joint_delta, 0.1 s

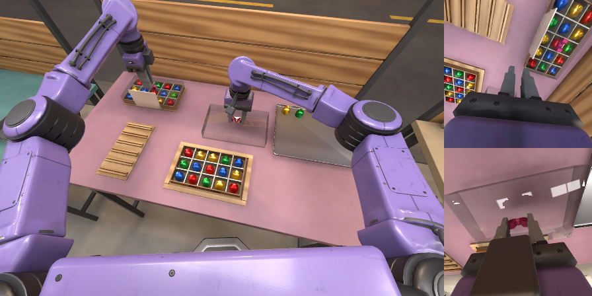R joints 86 20 88 70 -60 -104 96, 588 -76 921, 0 0 -100, -22 -98 0, 39. L joints 91 21 104 41 -57 -125 -32, 673 242 1032, 0 0 -100, 100 -8 0, 17. Torso joints 759. Base. Head -2 58. Camera 120 -2 1461, 53 -2 -85, -3 -100 0

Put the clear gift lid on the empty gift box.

R541511506551551453560490 L498502500504499502500500 T501 B500500500
